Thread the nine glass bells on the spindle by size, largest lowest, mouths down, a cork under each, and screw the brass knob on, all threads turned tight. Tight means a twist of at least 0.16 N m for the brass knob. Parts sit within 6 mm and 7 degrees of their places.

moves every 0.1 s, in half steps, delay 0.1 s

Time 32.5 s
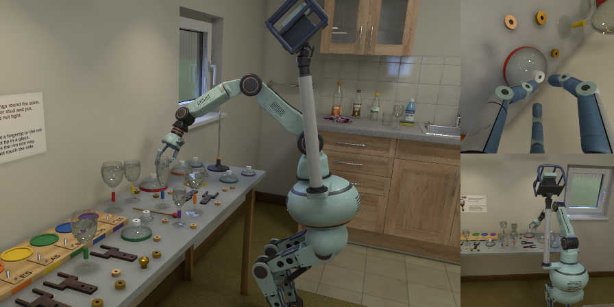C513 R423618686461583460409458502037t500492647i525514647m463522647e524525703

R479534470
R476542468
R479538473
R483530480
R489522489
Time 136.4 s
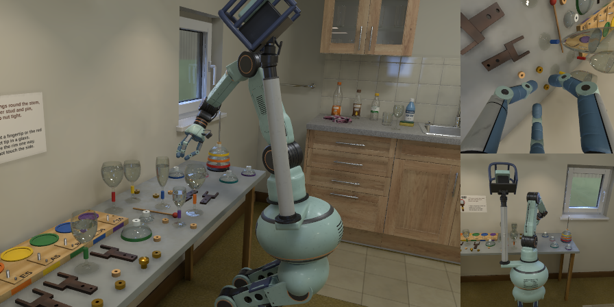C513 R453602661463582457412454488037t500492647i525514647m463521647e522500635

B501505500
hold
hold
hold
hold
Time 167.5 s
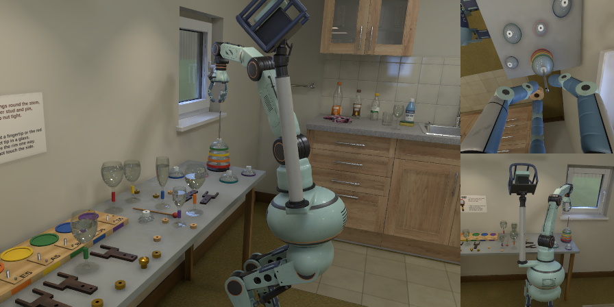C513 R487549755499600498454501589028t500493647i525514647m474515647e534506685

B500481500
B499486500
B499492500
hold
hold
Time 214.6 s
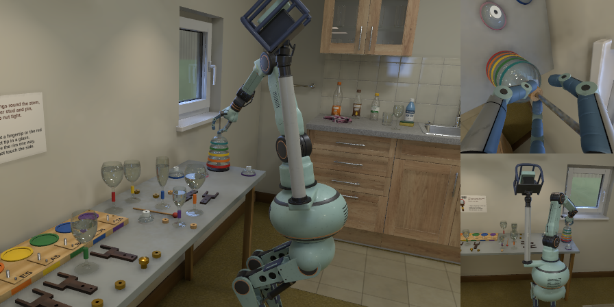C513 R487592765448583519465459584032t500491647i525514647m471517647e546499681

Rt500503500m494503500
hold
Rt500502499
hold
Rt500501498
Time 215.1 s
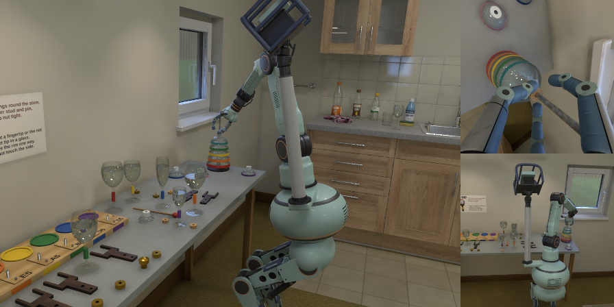C513 R487592765448583519465459584036t500492647i525514647m464521647e546499681

Rt500500498
Rt500499498
Rt500499499
Rt500499500
Rt500502500
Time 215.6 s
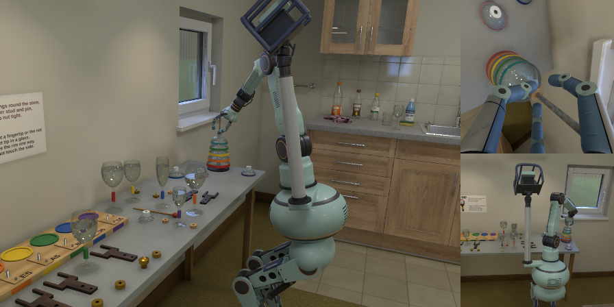C513 R487592765448583519466459584037t500491645i525514647m464521647e546499681

Rt500506499
Rt500506499
Rt500506499
hold
Rt500503500
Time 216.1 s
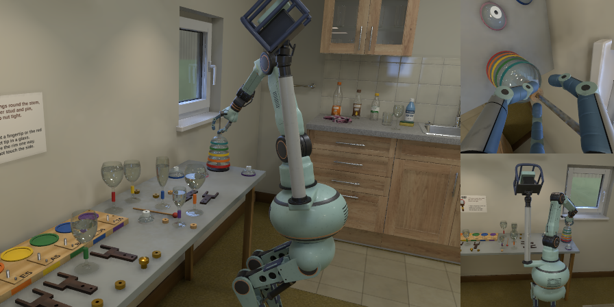C513 R487592765448583519465459584035t500494646i525514647m464521647e546499681

R503498500t500500501
R516486487t500498501
R530474467t500496500
R537468446500496500500
R531472432500490497500t500499499
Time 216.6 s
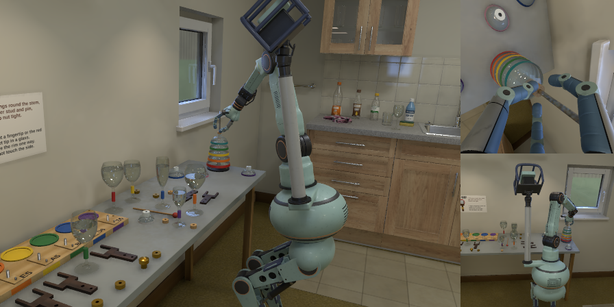C513 R490589762448583519466459584036t500492647i525514647m464521647e549497677

R500500426499480496500m499501500
R470530425497472494500
R449548435499466496500t500501500
R436552445500464500500
R432554455500464503500
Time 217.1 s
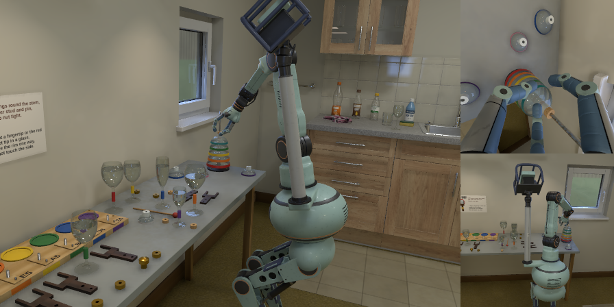C513 R488591742448585509448460576037t500491646i525514647m463521647e551495669

R429554463500464503500
R426554469500464503500
R424556472499462504500
R424556478499462504500
R422554485500464503500
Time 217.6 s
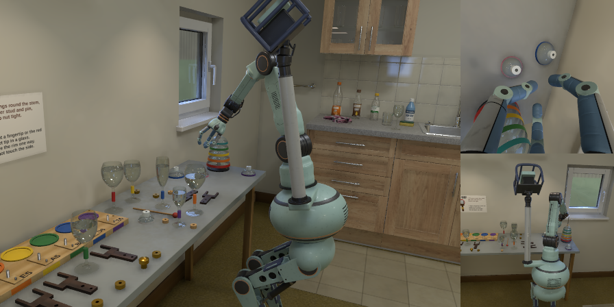C513 R469606732446584490427459554037t500492647i525514647m463521647e541500681

R421554489500464503500
R422554493499466501500
R436544499499472501500
R455532500500480503500
R475516500501490501500
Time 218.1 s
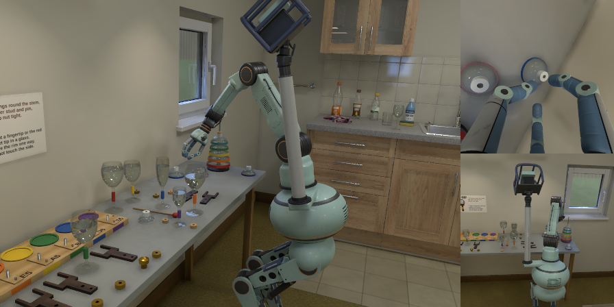C513 R449620729452583473413459529037t500492647i525514647m463521647e524514695

hold
R500500500
hold
R499502499
R484516490
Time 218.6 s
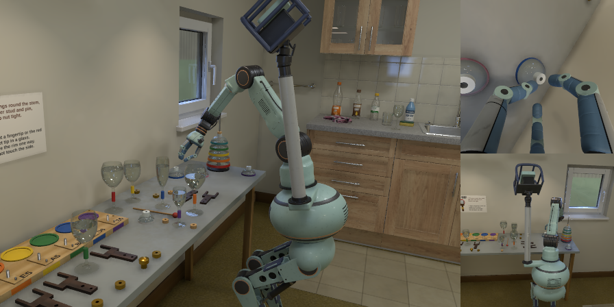C513 R445622728452583471412458524037t500492647i525514647m463521647e522516697

R470532482
R465540479
R469536483
R477528489
R484522493
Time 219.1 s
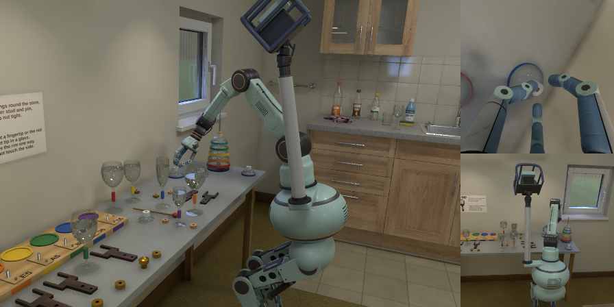C513 R439630724452583471412458525037t500492647i525514647m463522647e516521698

R493512496
hold
hold
hold
Rm507496500
hold
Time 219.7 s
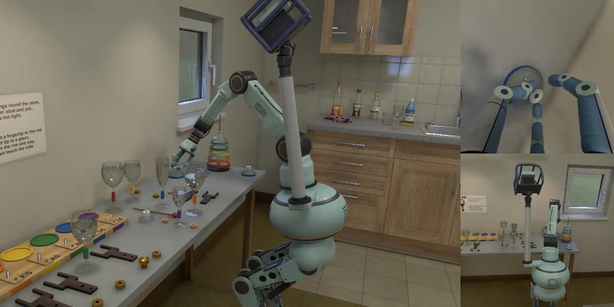C513 R437633724452583471413458525037t500492647i525514647m463522647e514523698

Rm507496500
Rm507496500
hold
Rm505497500
Rm506496499
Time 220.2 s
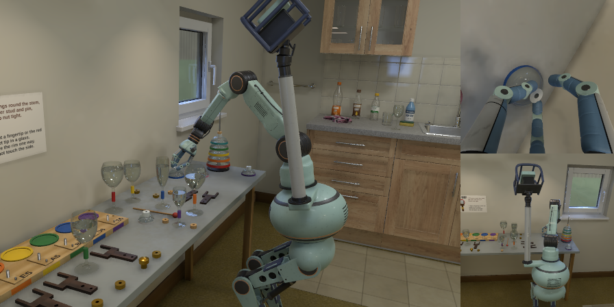C513 R437633724452583471413458525031t500492647i525514647m471517647e514523698

Rm508495498
Rt500501500m509495498
Rt500502499m509494497
Rt500503499
Rt500504498m507495497
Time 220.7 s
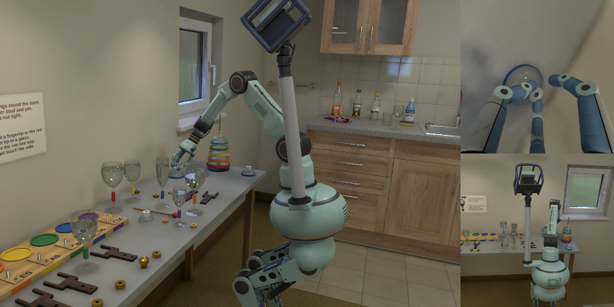C513 R437633724452583471413458525030t500491647i525514647m474515647e514523698

R500498500
R500476500
R501450501
R509432506500506500500
R518422513500512500500
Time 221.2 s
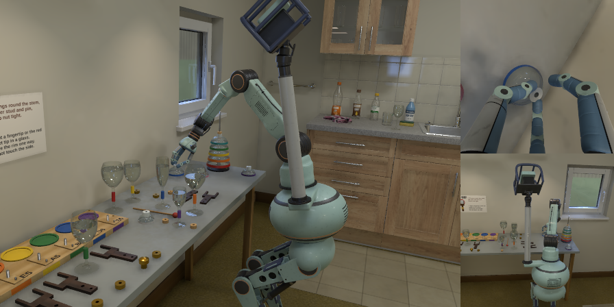C513 R437628724452583472413458525029t500491647i525514647m474515647e516520697

R530418521500518500500
R538416527500524500500
R541416530500528500500
R543418531500528500500
R545416531499528499500
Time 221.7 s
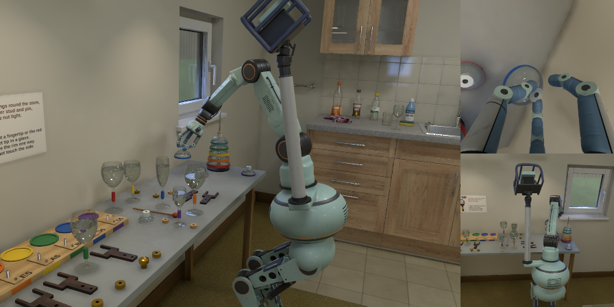C513 R445606730447583481419458540029t500491647i525514647m474515647e529508689

R544416532499528499500
R543416531500528500500
R543418531500528500500
R543418531500528500500
R543416534500530500500
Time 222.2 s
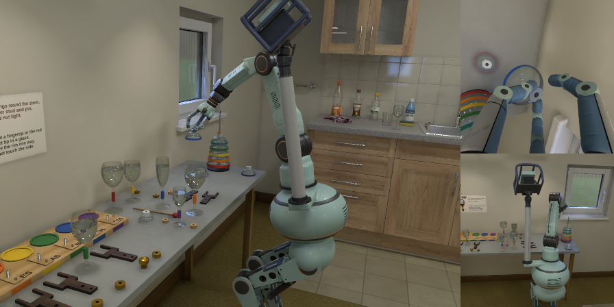C513 R457583738444583495432458561029t500491647i525514647m474515647e542499679

R543416534500530500500
R543418534499530499500
R543418534499530499500
R544420535500530500500
R550428541500526500500
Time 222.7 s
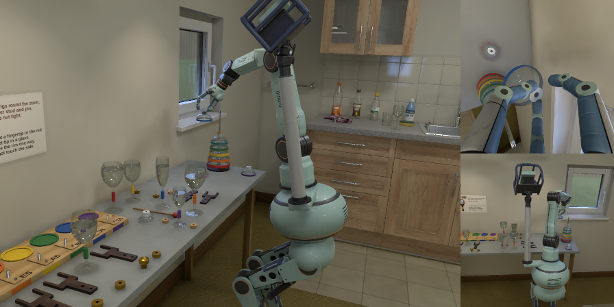C513 R468561748445583510452459578029t500491647i525514647m474515647e550496670

R557440551500520500500
R561464558501512499500
R561490558501508499500
R544524541
R524548524
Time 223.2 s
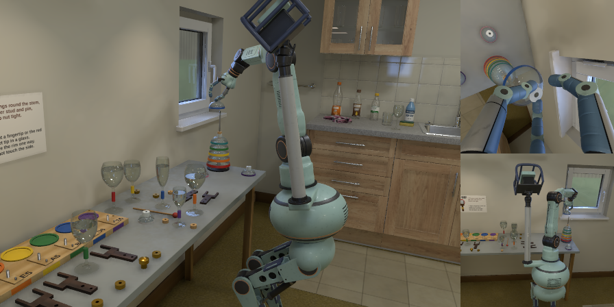C513 R484548761448583519465459584029t500491647i525514647m474515647e551495670

R509550508
R503540503
R501522499
hold
hold
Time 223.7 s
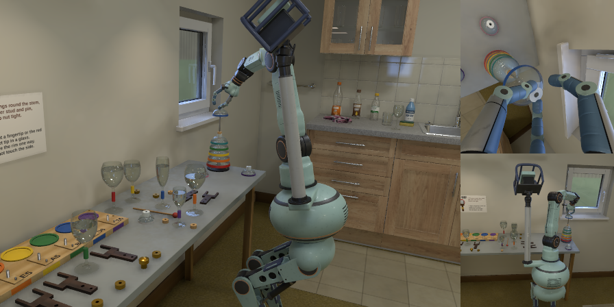C513 R487558765448583519466459584029t500491647i525514647m474515647e551496672

hold
R500502500499500501500
R500504500496498501500
R500506500496498501500
R500506503
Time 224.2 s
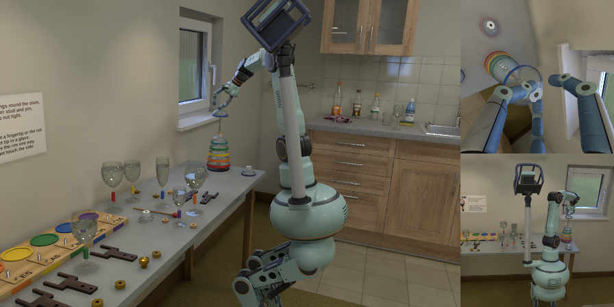C513 R487559764447583518465460585029t500491647i525514647m474515647e550496673

R501508501
R500510500
R500510500
R500512500
R501512499
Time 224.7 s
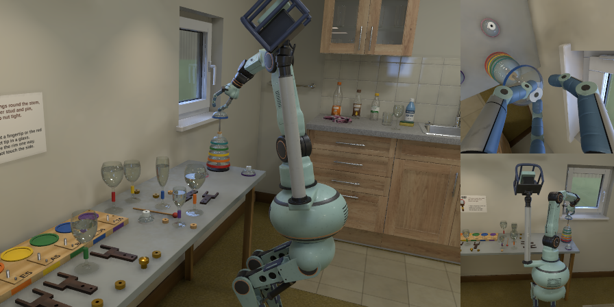C513 R487561765447583517465460585029t500491647i525514647m474515647e550496674

R501508499
R500504500
hold
hold
hold
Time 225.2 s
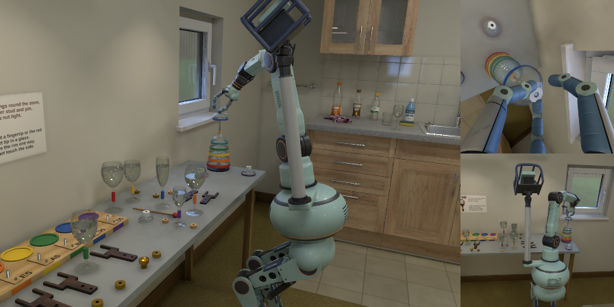C513 R487563765447583517465460585029t500491647i525514647m474516647e550496674

R500520500
R500544500
R500560500
R500566500
R500566500
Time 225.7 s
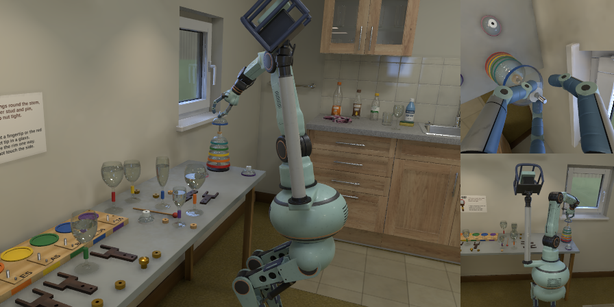C513 R487571765447583517465460585029t500491647i525514647m474516647e549497676

R500560500
R501546499
R501530499
R500518500
R500514500
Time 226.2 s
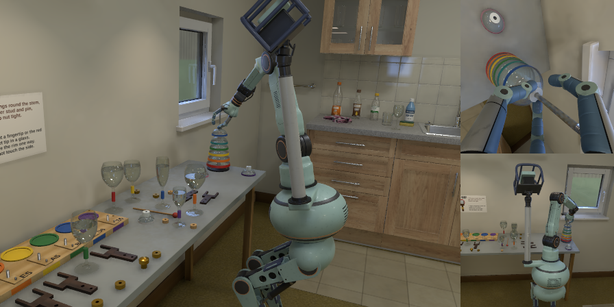C513 R487585765447583517465460585029t500491647i525514647m474516647e547498680

R500508500
hold
hold
Rt500501499m493504500
Rt500502499
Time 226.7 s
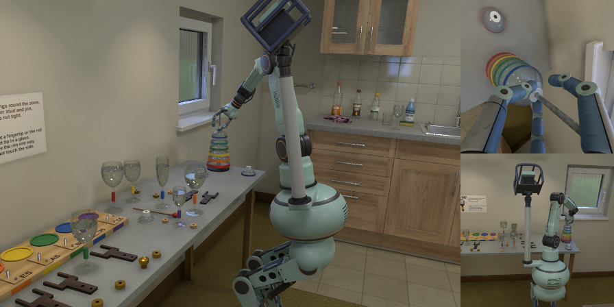C513 R487587765447583517465460585029t500491647i525514647m474516647e547498680

Rt500503499m493504500
Rm493504500
Rt500503499
Rm498501500
Rt500502499
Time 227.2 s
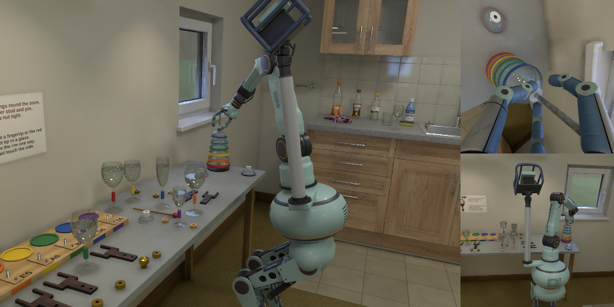C513 R487587765447583517465460585036t500492647i525514647m464521647e547498680

Rt500501500
Rt500501500
Rt500499500
hold
hold
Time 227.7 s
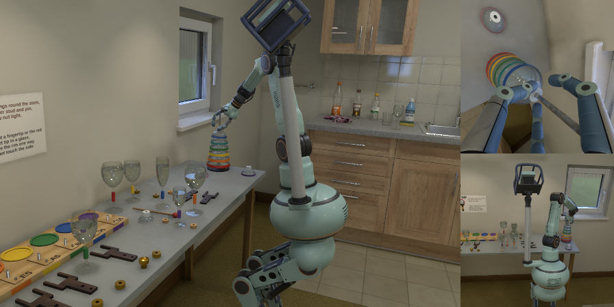C513 R487587765447583517465460585036t500492647i525514647m464521647e547498680

Rt500500499
R508492491t500501499
R524478476t500502499
R534470455
R535468436499498499500t500501500m499500500
